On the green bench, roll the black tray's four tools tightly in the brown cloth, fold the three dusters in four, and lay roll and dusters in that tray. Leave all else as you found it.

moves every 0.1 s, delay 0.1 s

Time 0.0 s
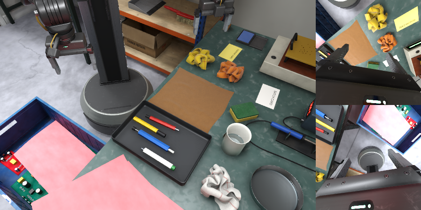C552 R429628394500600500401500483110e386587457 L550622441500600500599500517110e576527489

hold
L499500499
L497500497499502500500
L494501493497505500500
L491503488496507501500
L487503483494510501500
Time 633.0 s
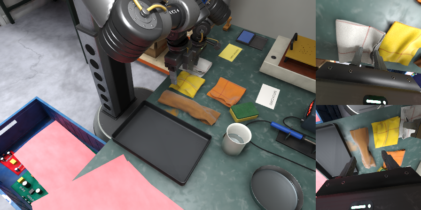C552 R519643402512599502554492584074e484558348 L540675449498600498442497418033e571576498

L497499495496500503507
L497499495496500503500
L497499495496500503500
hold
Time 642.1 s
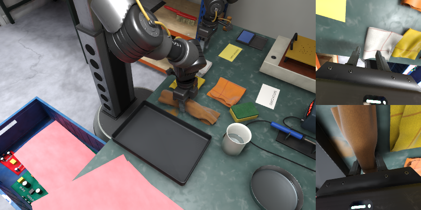C552 R527677391509599494557500582037e485569360 L553664465495600495442493419045e582566519

R500492500
R500493500
R500494500
R500495501
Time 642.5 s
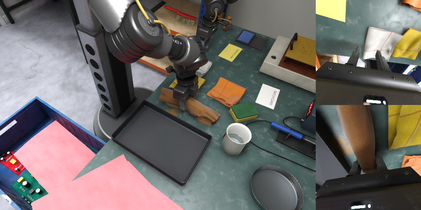C552 R527674391509599494558500582037e485568359 L553664465495600495442493419045e582566519

hold
R500499500
R500499500
hold
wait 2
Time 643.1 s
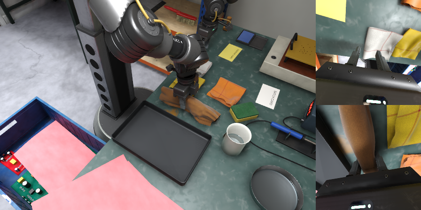C552 R527673391509599494557500582037e485568358 L553664465496600495442493419045e582566519

hold
R499493500
R499486500
R499483499500500500496
R499484498
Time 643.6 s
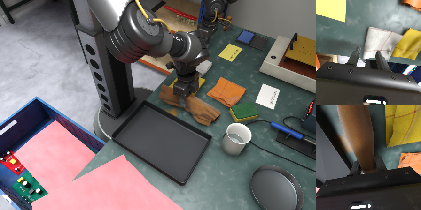C552 R527669392509599494557500582035e485566357 L553664465496600495442493419045e582566519

R498486498
R498488498500500501496
R498490497
R497493496
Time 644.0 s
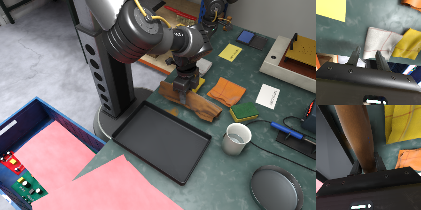C552 R526664390508599494557500582033e485564354 L553664465496600495442493419045e582566519

R495495494500501500500
R494496493500501500496
R492497490
R490497486
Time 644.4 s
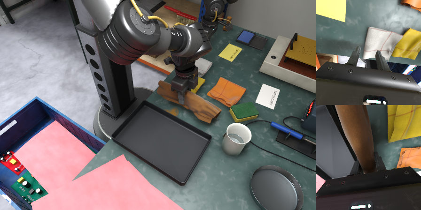C552 R523661387508599494558501581033e482562350 L553664465496600495442493419045e582566519

R488497483
R487498481500501500496
R486498481
R486498481500500500496
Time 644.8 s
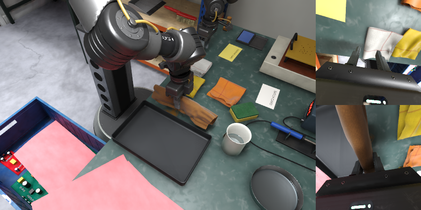C552 R518661379508599494559500581027e476560344 L553664465495600495442493419045e582566519

R486498482
R487499482500501500496
R488500483
R488501484500500500496
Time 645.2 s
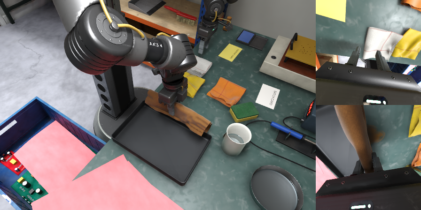C552 R512660372508599494559500580023e469558338 L553664465496600495442493419045e582566519

R487501483500500500500
R487502483500501500496
R488502484
R488503484
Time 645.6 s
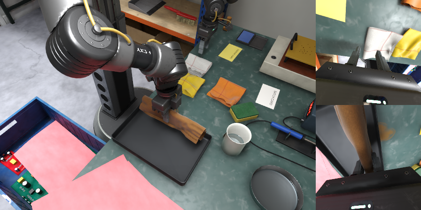C552 R507661365508599494560500580022e462556335 L553664465496600495442493419045e582566519

R489504484
R489504485
R491504487e491496494
R492504489500501500500e493497495
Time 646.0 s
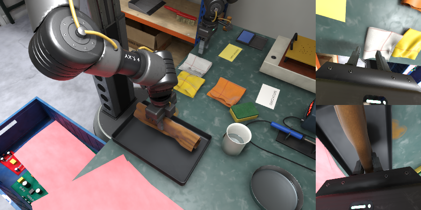C552 R502663358508599494560500580022e457555332 L553664465496600495442493419045e582566519

R493504490e493498497
R494505492e493500498 L500500500
R494507493e495501499
R494508494
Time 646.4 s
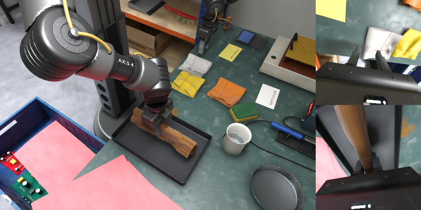C552 R499666355508600494561500580022e455555331 L553664465495600495442493419045e582567519

R496507494
R495508494
R496508494
R495507494
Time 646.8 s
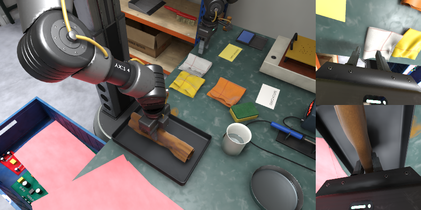C552 R497669352508600494561500579022e454556332 L553664465496600495442493419045e582567519

R495506494
R495506494
R496506494
R496506493
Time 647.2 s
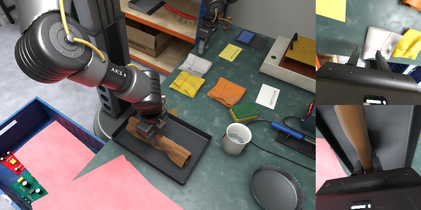C552 R495672350508600494561500580022e452557332 L553664465496600495442493419045e582567519

R496505494
R496505495
R495505494
R495506493
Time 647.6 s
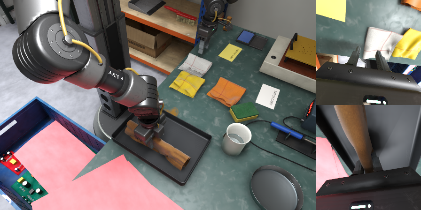C552 R494674347508599494561500579022e451558332 L553664466496600495442493419045e582566519

R494507493
R493508493
R493509492
R493510492
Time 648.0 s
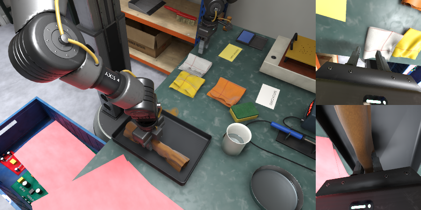C552 R493674346509599495560498580022e450558332 L553664466496600494442493419045e582567519

R493511491
R492512490
R491513489
R491514488
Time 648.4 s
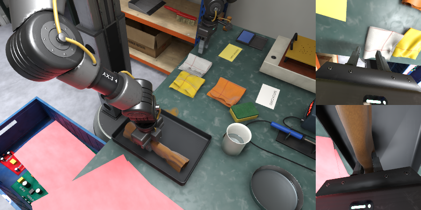C552 R492675345510599496560497580022e449557331 L553664466496600494442493419045e582567519

hold
hold
hold
hold
